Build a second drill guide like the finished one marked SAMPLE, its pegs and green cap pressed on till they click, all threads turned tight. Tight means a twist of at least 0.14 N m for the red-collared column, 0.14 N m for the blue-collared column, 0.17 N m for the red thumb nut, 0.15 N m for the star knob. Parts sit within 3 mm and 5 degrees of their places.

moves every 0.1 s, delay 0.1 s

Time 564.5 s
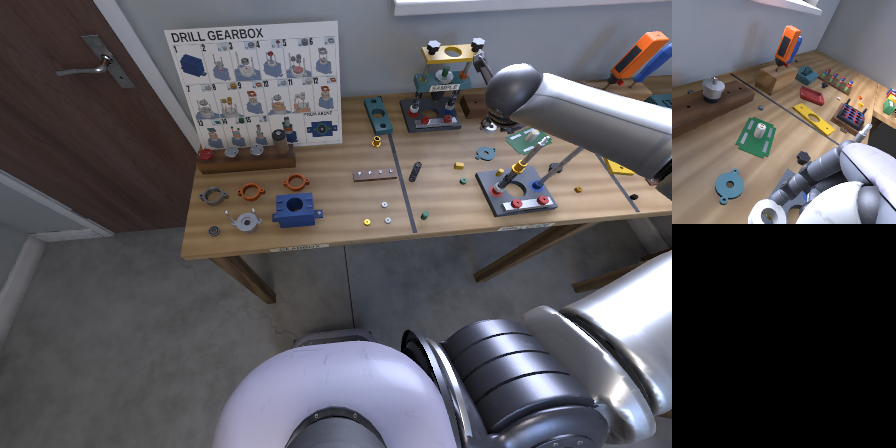C563 R586601363494591541599500516011t514523605i512556606m506537556r492535550e596548275 E494563

R574473488500516500500t500506498i501494498
R574473488500516500500t500507498i501493498
R574475489500514499500t501506498i501494498
R574477489500513499500
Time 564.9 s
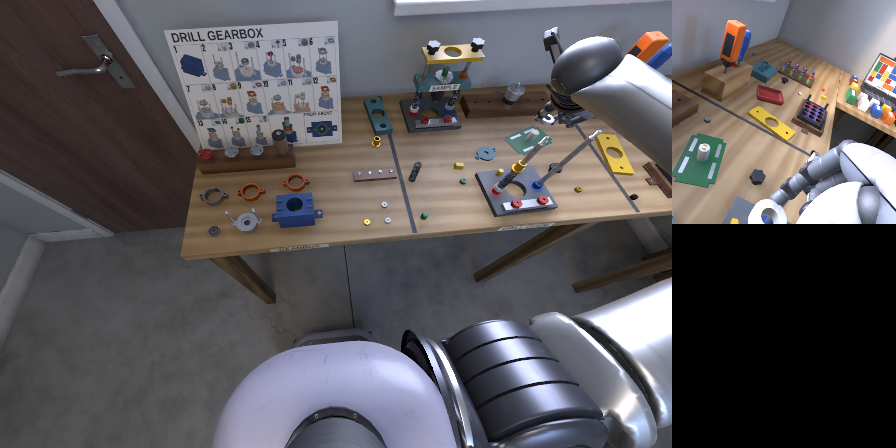C563 R610593360500591541600501498011t513523605i513556605m506537556r492535550e600553268 E494563

R567483490500511499500t501507499i501493499
R556491491500508500500
R540502493500506499500
R524515495t500506499i500494498
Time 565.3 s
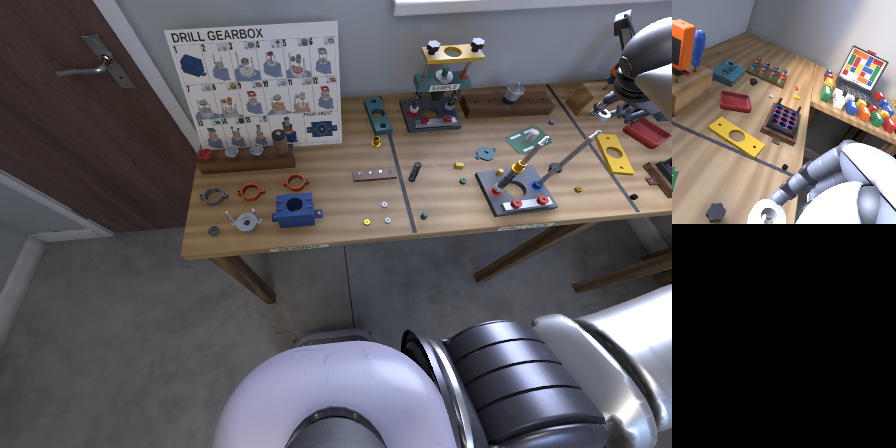C563 R631588357505591541599501487011t514523605i513556606m506537556r492535550e601554266 E494563

R512519498500502499500t500505499
hold
Rm500499501r500500501
R499502499
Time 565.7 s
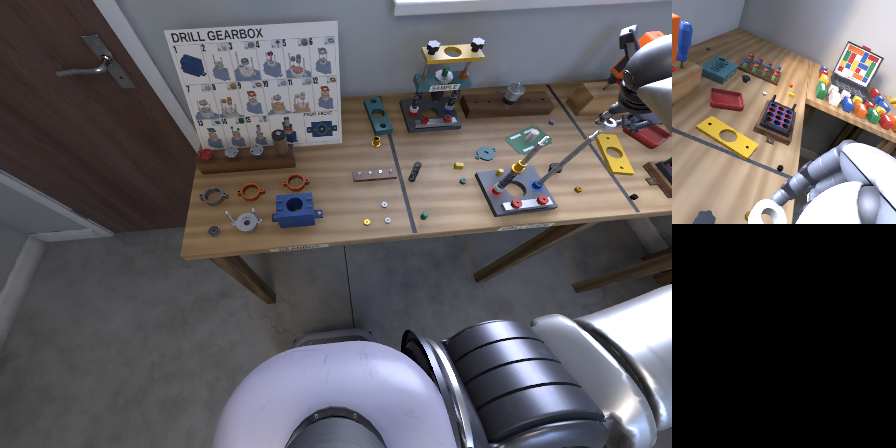C563 R636593356506591540599500485011t513522605i512556605m506537556r492535550e601556266 E494563

hold
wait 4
R498498500
hold
hold
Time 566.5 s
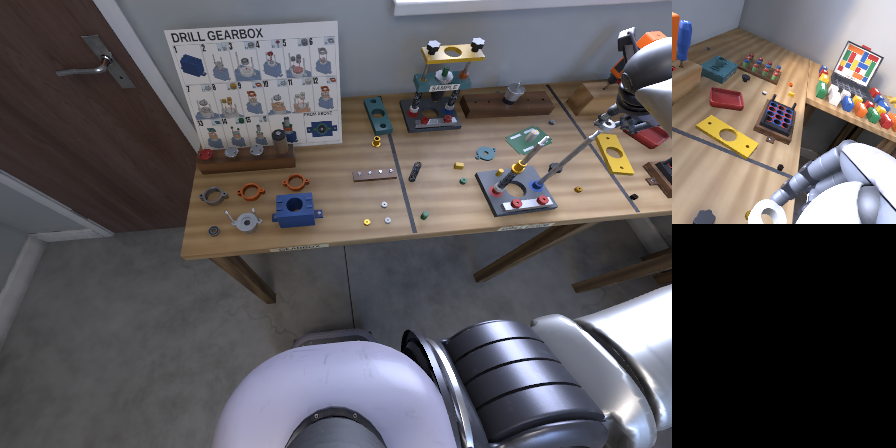C563 R636594356506591540599500485011t513522605i512556605m506536557r492535551e602556266 E494563

hold
R499502499500500501500
R499505499
R499508498
R499510499
